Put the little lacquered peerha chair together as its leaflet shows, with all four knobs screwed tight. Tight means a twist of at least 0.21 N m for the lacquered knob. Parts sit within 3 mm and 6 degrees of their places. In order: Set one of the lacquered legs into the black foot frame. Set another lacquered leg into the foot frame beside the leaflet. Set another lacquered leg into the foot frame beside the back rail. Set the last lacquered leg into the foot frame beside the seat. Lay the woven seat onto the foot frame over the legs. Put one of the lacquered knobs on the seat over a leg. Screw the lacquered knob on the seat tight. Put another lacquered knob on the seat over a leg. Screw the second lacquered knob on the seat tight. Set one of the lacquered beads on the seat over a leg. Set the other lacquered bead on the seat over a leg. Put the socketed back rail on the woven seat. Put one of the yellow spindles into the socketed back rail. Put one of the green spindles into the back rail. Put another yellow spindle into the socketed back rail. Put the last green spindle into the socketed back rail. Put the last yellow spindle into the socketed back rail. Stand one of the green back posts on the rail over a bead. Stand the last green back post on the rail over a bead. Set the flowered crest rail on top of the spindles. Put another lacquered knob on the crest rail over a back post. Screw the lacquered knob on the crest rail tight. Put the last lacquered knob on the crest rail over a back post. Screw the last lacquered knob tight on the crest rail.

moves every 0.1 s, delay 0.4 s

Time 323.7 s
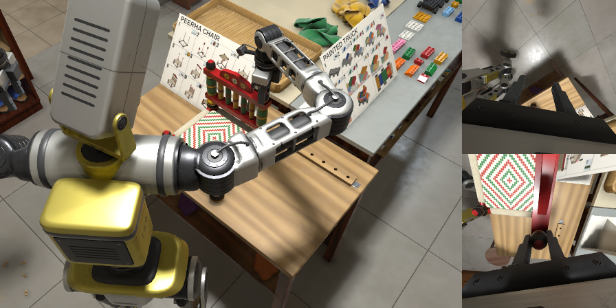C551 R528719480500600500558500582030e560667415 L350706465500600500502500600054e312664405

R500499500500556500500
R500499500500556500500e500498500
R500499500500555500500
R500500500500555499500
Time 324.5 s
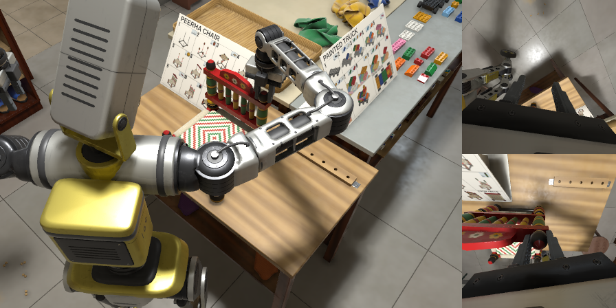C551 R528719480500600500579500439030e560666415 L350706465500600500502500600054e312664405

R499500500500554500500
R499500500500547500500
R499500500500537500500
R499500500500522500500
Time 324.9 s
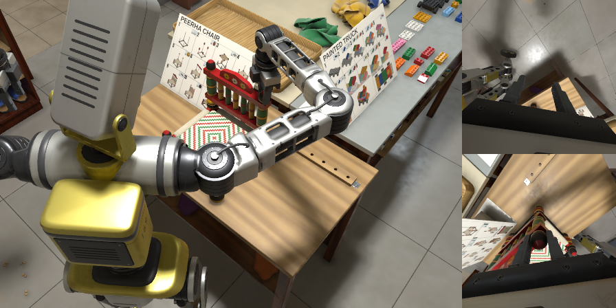C551 R528719480500600500509500400030e560666415 L350706465500600500502500600054e312664405

hold
hold
hold
R499500500500490500510
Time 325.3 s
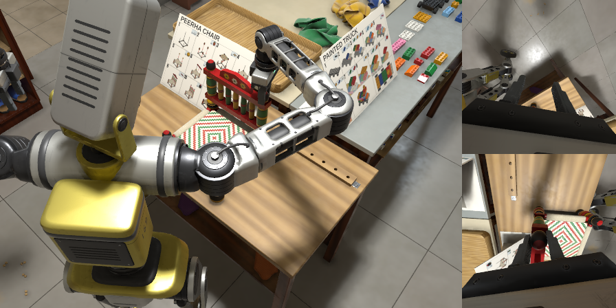C551 R528719480500600500450500414030e560666415 L350706465500600500502500600054e312664405

R499500500500479500500e500498500
R499500500500463500500
R499500500500451500500
R499500500500445500500e500500500
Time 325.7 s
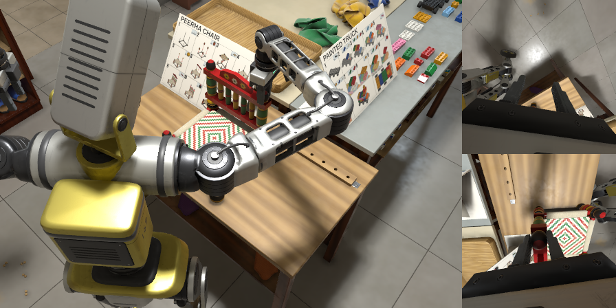C551 R528719480500600500448500415030e560666415 L350706465500600500502500600054e312664405

R500500500500444500500
R500500500500444500500
R501500500500445500500
R500500500500445500500e500497499
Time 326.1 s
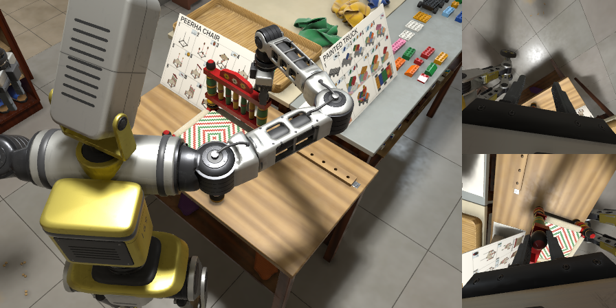C551 R528719480500600500502500400040e560666415 L350706465500600500502500600054e312664405

R500500500500445500500
R500499500500444500500
R500500500500445500500
R500501500500445499500
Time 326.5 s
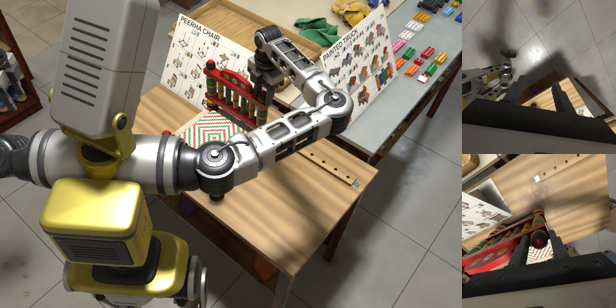C551 R528719480500600500574500433040e560666415 L350706465500600500502500600054e312664405

R500500500500445499500
R500500500500445500500e500499500
R500500500500445500500
R500500500500445500500
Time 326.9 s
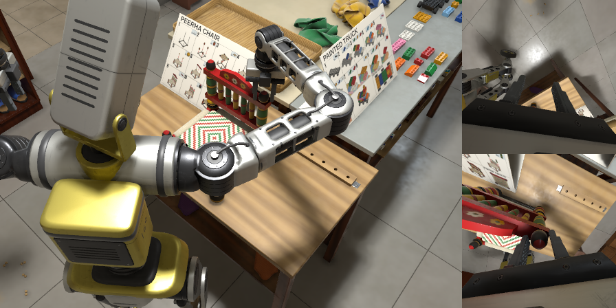C551 R528719480500600500600500507040e560667415 L350706465500600500502500600054e312664405

R500500500499444500500
R500500500500444500500e499499502
R500500500500445500500
R500500500500445500500
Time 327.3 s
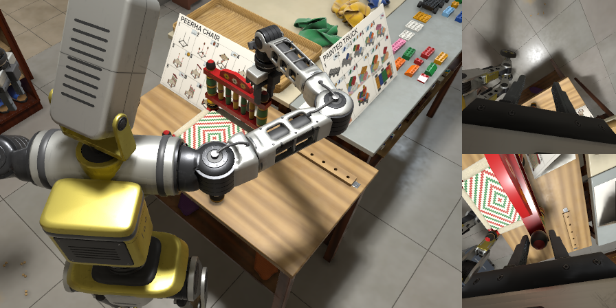C551 R528719480500600500564500577040e560667415 L350706465500600500502500600054e312664405

R500501500500446499500
R500500500500453500500e500497499
R500499500500463500500
R500499500500479500500
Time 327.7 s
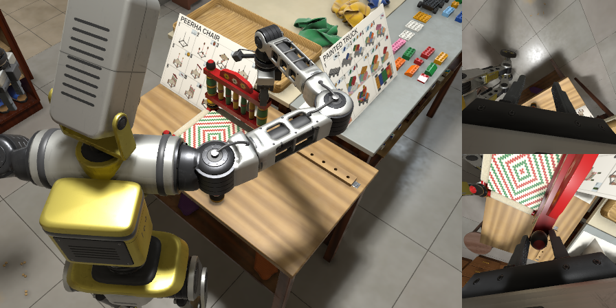C551 R528719480500600500488500599040e560667415 L350706465500600500502500600054e312664405

R500500500
R500501500500499500500
hold
R500500500500502500460
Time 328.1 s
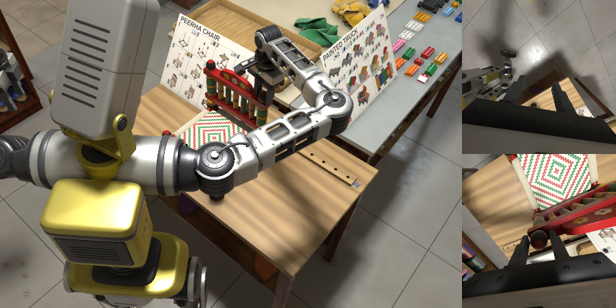C551 R528719480500600500432500573040e560667415 L350706465500600500502500600054e312664405

R500500500500510500500
R500500500500520500500
R500500500501535500500
R500500500501548500500
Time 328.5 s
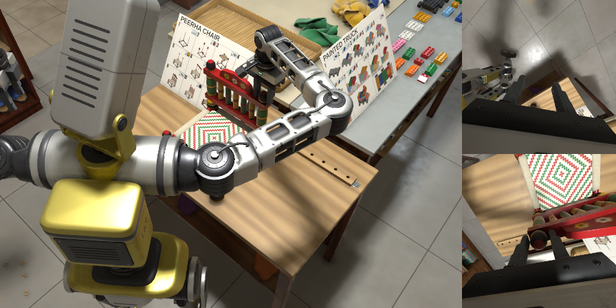C551 R528719480500600500431501572035e560667416 L350706465500600500502500600054e312664405

R500500500500554500500
R500500500500555500500e500498500
R500499500500556500500
R500499500501556500500
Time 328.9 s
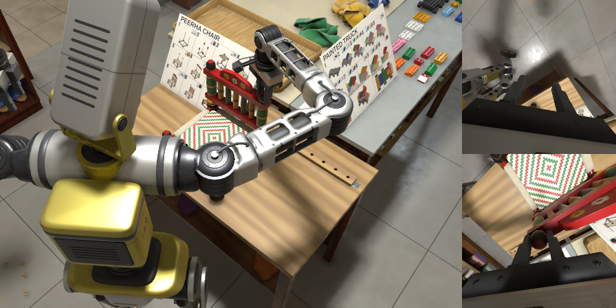C551 R528719480501600500471500596031e560667415 L350706465500600500502500600054e312664405

R500500500501556500500e500497499
R500500500500553500500
R500500500500541500500
R500500500500528501500
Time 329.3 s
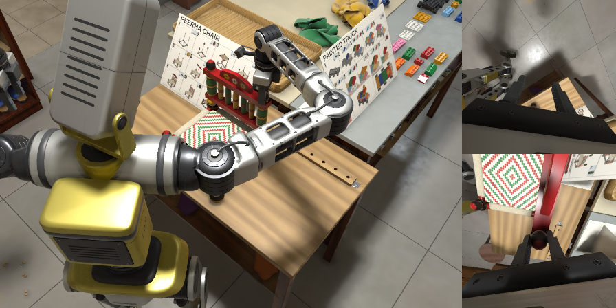C551 R528719480501600500549500587031e560667415 L350706465500600500502500600054e312664405

R500500499500522501500
R500500500500520500500
R500500500500519500500
R500500500500519500500
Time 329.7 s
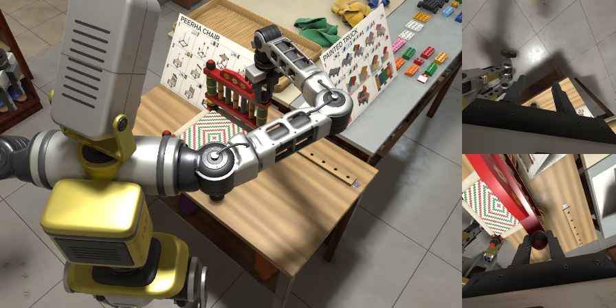C551 R528719480500600500589500545031e560666415 L350706465500600500502500600054e312664405

R500500500500519500500
R500500500500518500500
R500500500500518500500
R500500500500520500500
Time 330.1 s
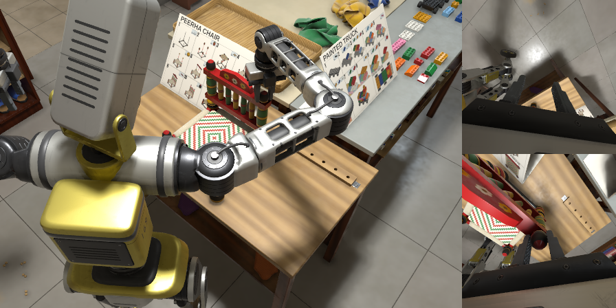C551 R528719480500600500598500518031e560667415 L350706465500600500502500600054e312664405

R500500500500520500500
R500500500500520500500e500497500
R500500500500519500500
R500500500500519500500
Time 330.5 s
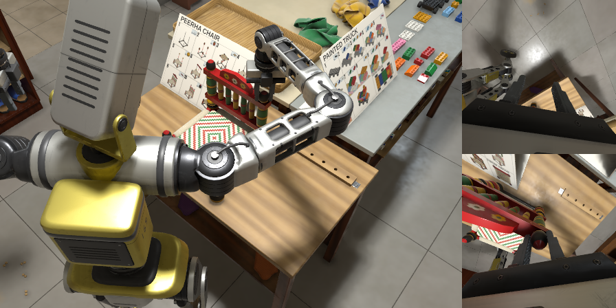C551 R528719480500600500600500492031e560667415 L350706465500600500502500600054e312664405

R500500500500519500500
R500500500500519500500
R500500500500519500500
R500500500500521500500
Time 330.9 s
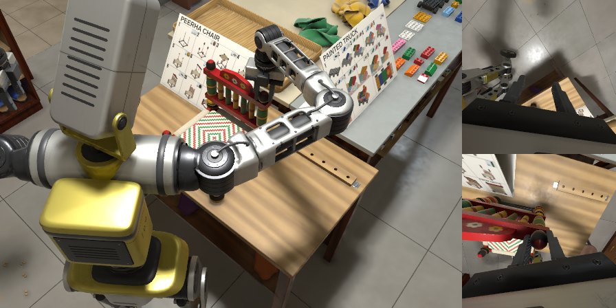C551 R528719480500600500594500465031e560666415 L350706465500600500502500600054e312664405

R500500500500533500500
R500500500500548500500e500496499
R500500500501555500500
R500499500501554500500
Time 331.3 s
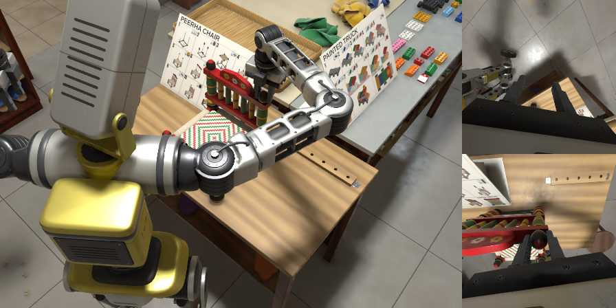C551 R528719480500600500580499441031e560666415 L350706465500600500502500600054e312664405

R500499500500541500500
R500500500500528500500
R500500500500521500500
R500500500500520500500
